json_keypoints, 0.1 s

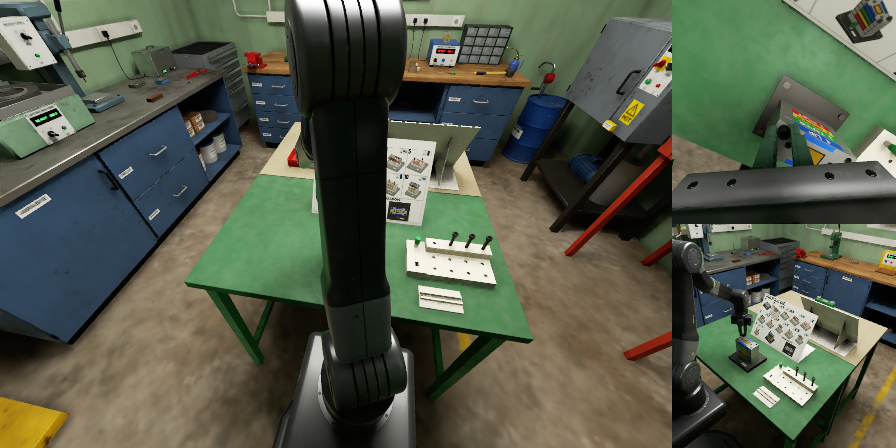R 465 113 1009, 0 -2 -100, 58 -81 1, 15. Base. Camera -89 15 1538, 70 13 -70, 18 -98 0
{"arm": {"points": [465.8, 115.2, 1129.2, 455.0, 127.7, 1009.0, 475.5, 99.0, 1009.3]}, "base": [0.0, 0.0, 0.000]}

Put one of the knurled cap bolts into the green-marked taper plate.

{"arm": {"points": [466.2, 114.9, 1127.8, 463.9, 123.4, 1007.7, 466.6, 103.6, 1007.9]}}
